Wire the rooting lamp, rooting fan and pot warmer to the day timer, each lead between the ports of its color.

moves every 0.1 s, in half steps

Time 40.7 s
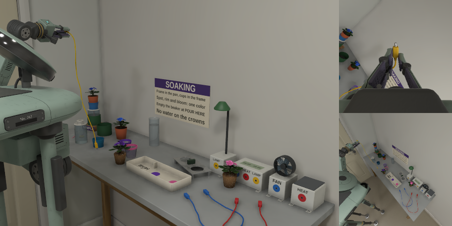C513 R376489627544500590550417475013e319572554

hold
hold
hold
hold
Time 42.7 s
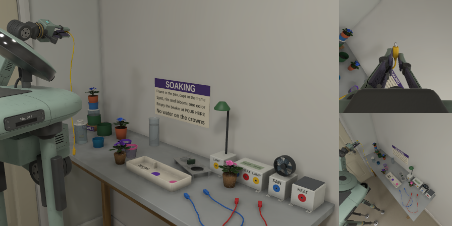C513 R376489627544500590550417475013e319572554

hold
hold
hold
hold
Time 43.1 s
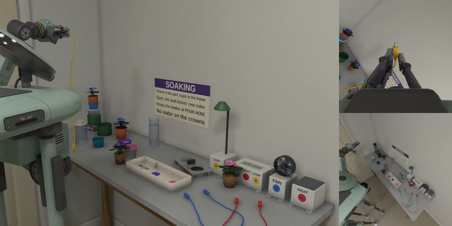C513 R376489627544500590550417475013e319572554

hold
hold
hold
hold
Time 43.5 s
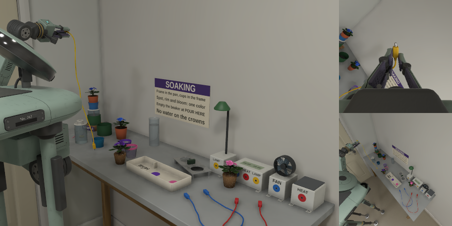C513 R376489627544500590550417475013e319572554

hold
hold
hold
hold
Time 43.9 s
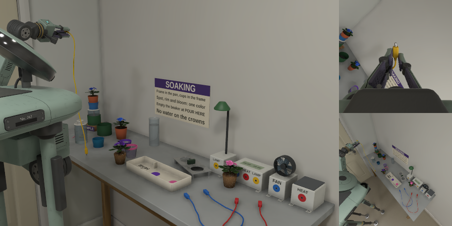C513 R376489627544500590550417475013e319572554

hold
hold
hold
hold
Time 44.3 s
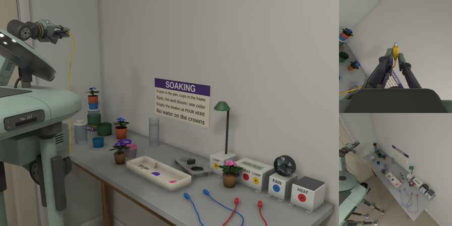C513 R376489627544500590550417475013e319572554

hold
hold
hold
hold
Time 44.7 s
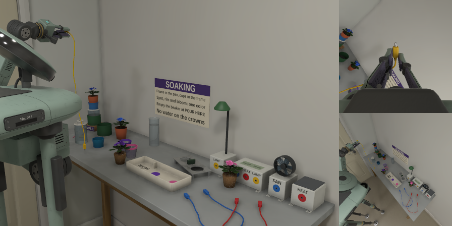C513 R376489627544500590550417475013e319572554

hold
hold
hold
hold
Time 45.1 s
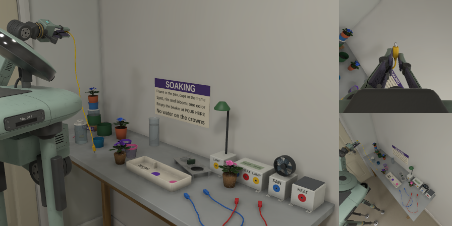C513 R376489627544500590550417475013e319572554

hold
hold
hold
hold
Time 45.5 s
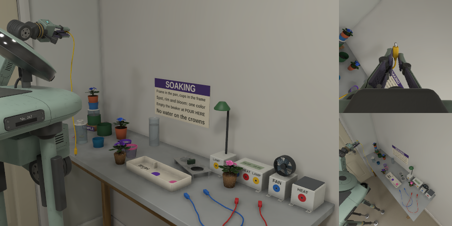C513 R376489627544500590550417475013e319572554

hold
hold
hold
hold
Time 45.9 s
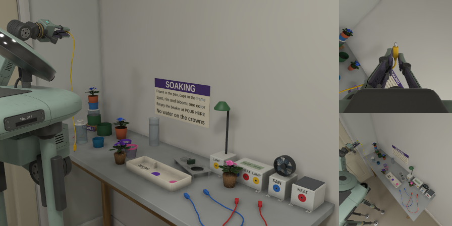C513 R376489627544500590550417475013e319572554

hold
hold
hold
hold
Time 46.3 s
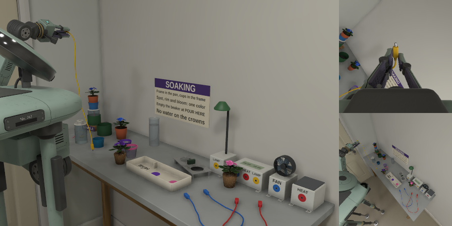C513 R376489627544500590550417475013e319572554

hold
hold
hold
hold
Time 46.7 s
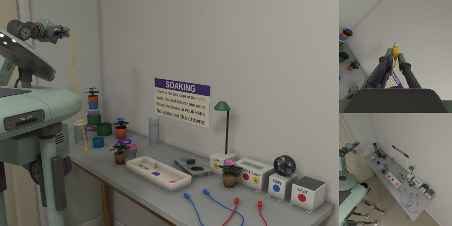C513 R376489627544500590550417475013e319572554

hold
hold
hold
hold
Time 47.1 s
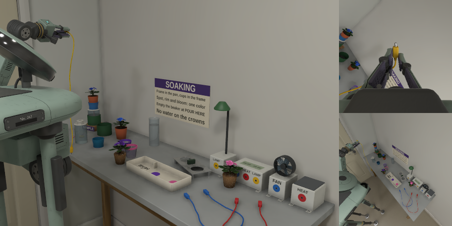C513 R376489627544500590550417475013e319572554

hold
hold
hold
hold
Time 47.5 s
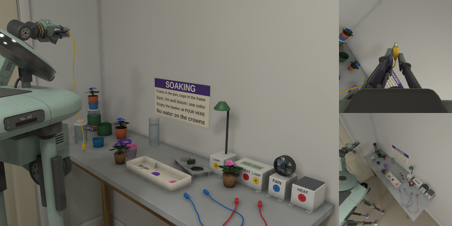C513 R376489627544500590550417475013e319572554

hold
hold
hold
hold
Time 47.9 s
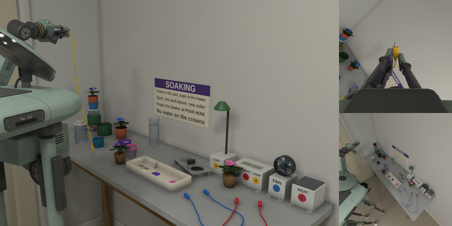C513 R376489627544500590550417475013e319572554

hold
hold
hold
B500498500
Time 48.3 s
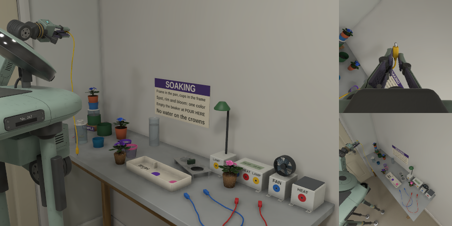C513 R376489627544500590550417475013e319572554

B499494500
B498489500
B497484500
B497478500
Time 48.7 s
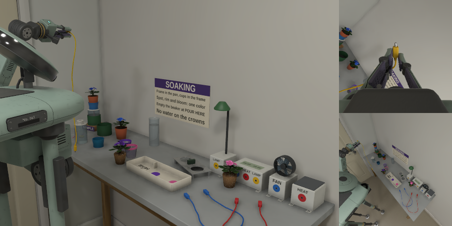C513 R379489625544500590549417475013e322572552

B496473500
B495469500
B494465500
B494462501
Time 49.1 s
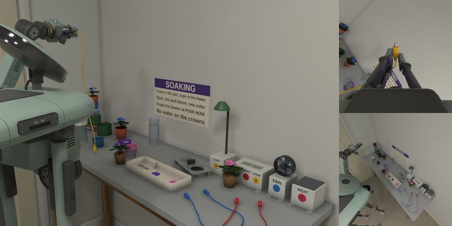C513 R390489618544500590550417475013e333572545

B494459501
B494457500
B493456500
B493455500
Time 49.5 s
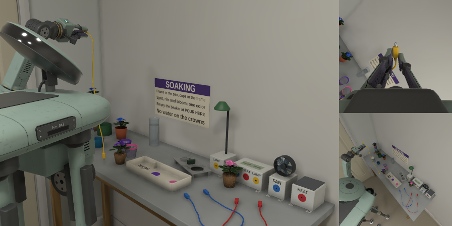C513 R404489608544500590550417475013e347572535

B493455500
B493456500
B493457500
B493459501
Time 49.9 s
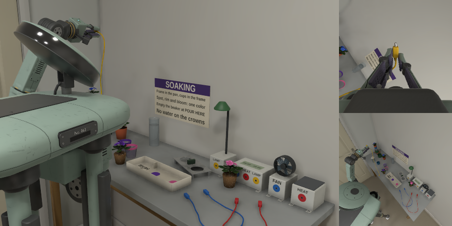C513 R419489597544500590550417475013e362572524

B494462500
B495464500
B495468500
B496473501
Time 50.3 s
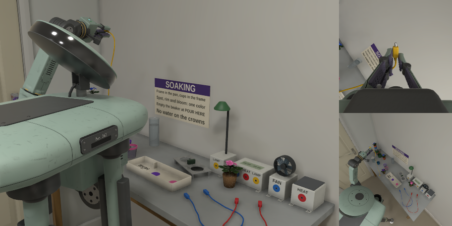C513 R432489589544500590550417475013e375572515

B496477500
B497482500
B498487500
B499492500
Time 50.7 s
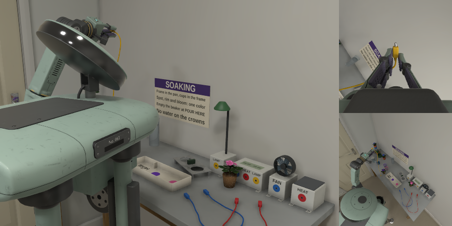C513 R439489584544500590550417475013e381572511

hold
hold
hold
hold
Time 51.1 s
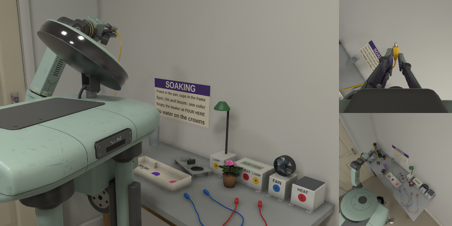C513 R439489584544500590550417475013e382572510

hold
hold
hold
R514518498499504501500
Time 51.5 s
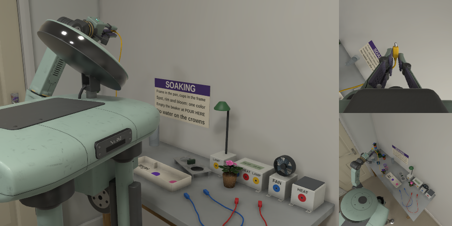C513 R439489584544500590550417475013e382572510

R531538495496508504500
R553564491488512511500
R565580490480516519500
R572592489475518523500
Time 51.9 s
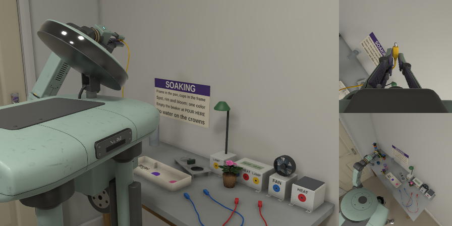C513 R448500582550509586554419477013e381576512

R572596489474520525500
R572594489474522525500
R571594490474522525500
R571596490475522526500
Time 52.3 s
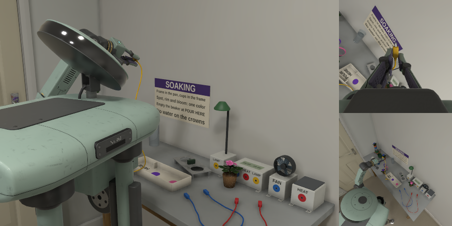C513 R463520580558533574564425483013e383576516

R570594492477522528500
R568594493477522528500
R567594495479522528500
R564592495479522528500
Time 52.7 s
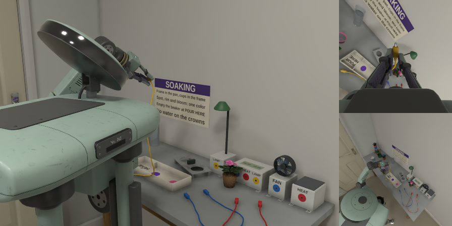C513 R478540579560555558575436483013e388576523

R564592495481522529500
R562590496482522528500
R564594495482524528500
R562592496482524528500
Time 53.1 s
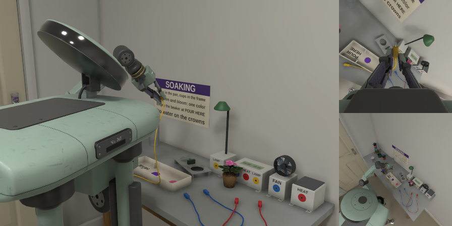C513 R491559578555574540584450477013e395576531

R564594495484524529500
R565596496485526528500
R564596497484526526500
R562596499481526524500
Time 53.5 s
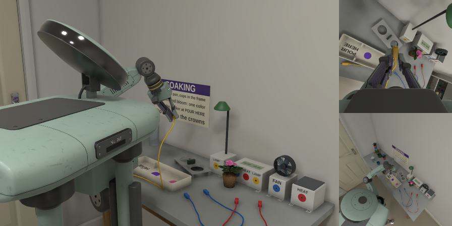C513 R504579577544587521587464467013e406577541

R562598499481526521500
R564598497481528521500
R565598499481528521500
R564596500480526519500
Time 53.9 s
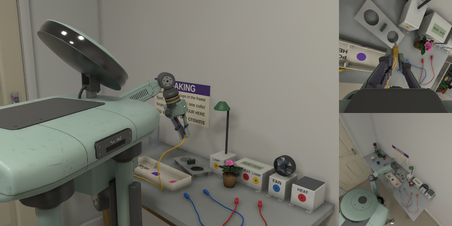C513 R517599577532595500584472454013e421582551

R562596499481526518500
R564598497484526509500
R565594496489524497500
R561588497490522490500
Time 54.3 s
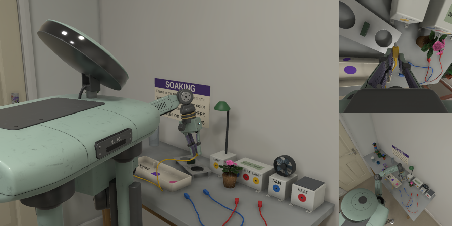C513 R531619576524596484577471442013e436591559

R558580500493522490500
R549564508496520493500
R536544515499516496500
R518522513500510497500
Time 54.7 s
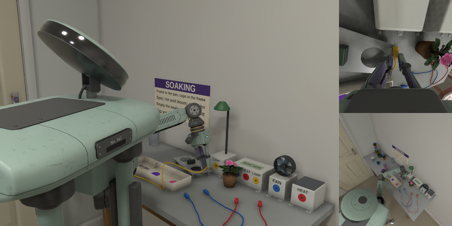C513 R541633578526594476566465433013e444601562

R507508507
hold
R500500500
hold
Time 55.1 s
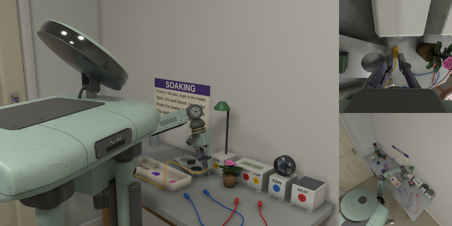C513 R542634579526594476565465432013e445602562

hold
hold
hold
hold
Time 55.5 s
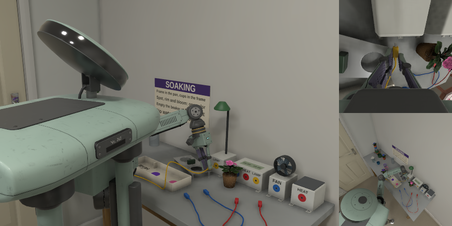C513 R542634578526594476565465432013e445602562

R506502506
R512504510499500501500
R514502512
R512500510
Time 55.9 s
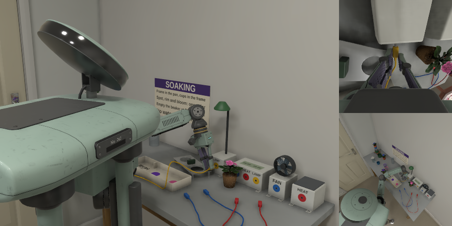C513 R544635580525594475565465432013e448602562

R510500510
R510500510
R511500509501500499500
R514500512503500497500
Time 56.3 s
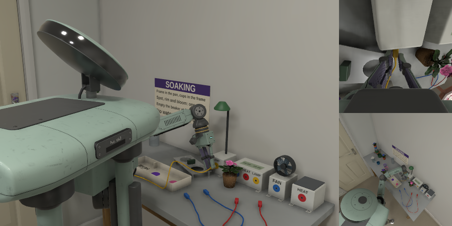C513 R546635582525594475565465432013e450601562

R517500515
R519502517504498496500
R521502519
R519502517
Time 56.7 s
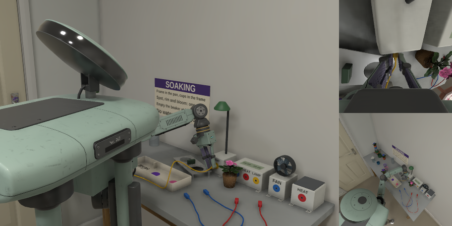C513 R547635583524594475564465432013e453601562

hold
hold
R507502507
R499500499503498497500
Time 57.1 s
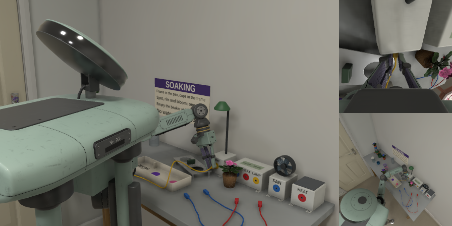C513 R547635583525594476565465432013e453601562

R497500497
hold
hold
R499500499500500500510
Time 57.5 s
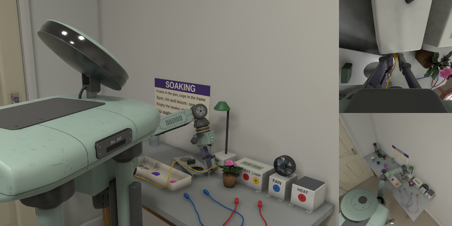C513 R547635583525594476565465432013e452601562

R499500499500500500509
hold
hold
R499498499
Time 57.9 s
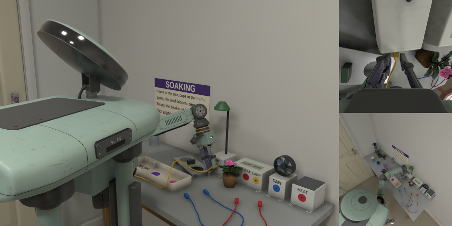C513 R546635583525594476565465432022e451601562

R485486493
R468468484500500500540
R455442473504494504540
R456424465508488512540
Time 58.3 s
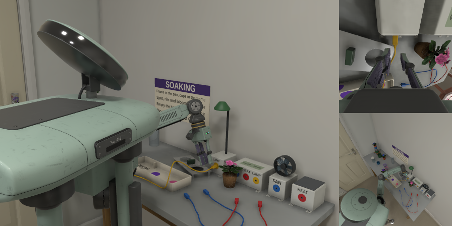C513 R540626579524595479567468433028e446598561

R476414457514482517540
R504424455515476522540
R542446446516474523540e556416480
R571474441515472522540
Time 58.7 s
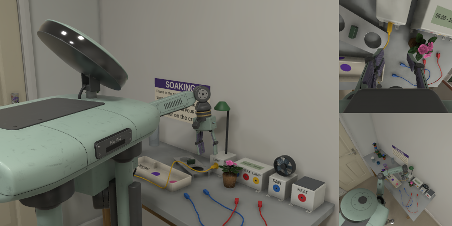C513 R543613569512599492581486443063e449582558

R589496434512472522540
R591508439509472519540
R575514448507478513540
R555512462504484507535
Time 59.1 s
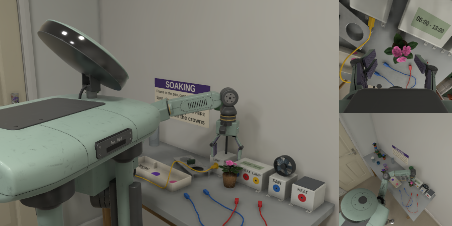C513 R559614557500600500591500458098e470574554

R529506481501492501500
R514504492
R503502500
hold
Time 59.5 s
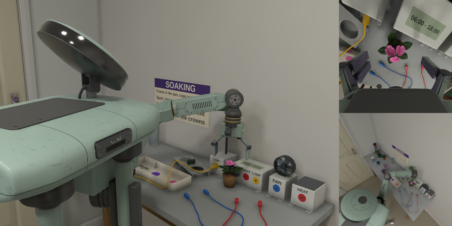C513 R562615555500600500592500460120e474574553

hold
R499516501
R500534503500498500500
R500550503
R500554500500500500500
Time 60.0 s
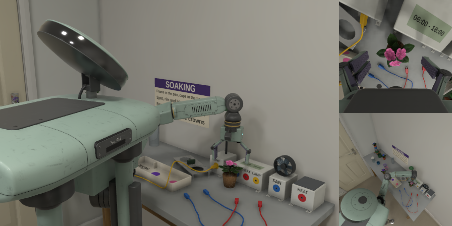C513 R562621556500600500592500461120e473577554

R500558500
R500558500
R500558500
R500556500
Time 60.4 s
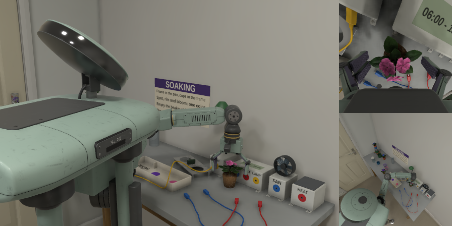C513 R562633555500600500592500461120e472582556

R499546501
R500534500500500500485
R500516500
R500502500500500500469
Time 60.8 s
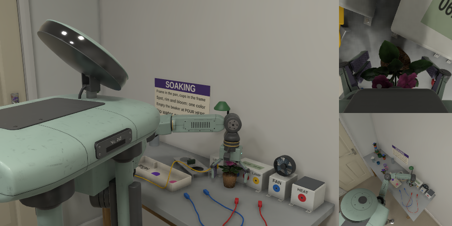C513 R562640556500600500592500461117e472586557

R500488500
R500480500500500500463
R500474500
R500474500500500500470
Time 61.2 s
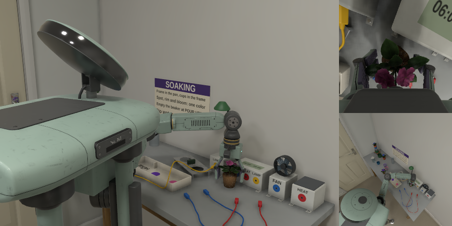C513 R562637556500600500592500461083e472584557

R500476500
R500482500
R500492500
hold
